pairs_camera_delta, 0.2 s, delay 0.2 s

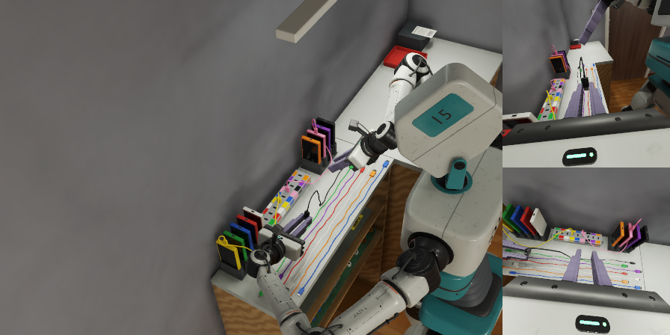R 261 -9 1760, -45 30 84, 55 -65 53, 25. L 162 157 1717, 55 -39 74, 83 33 -45, 15. Base. Camera 1544, -11 -68 -72

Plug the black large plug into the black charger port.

R: position x=-33 y=+68 z=-70 rotation rx=+0.0 ry=-0.1 rz=-0.2 | L: position x=+25 y=-35 z=+13 rotation rx=+15.1 ry=+5.7 rz=-7.1 grip=-15 | base forward=+0 left=+0 turn_left=+0.0
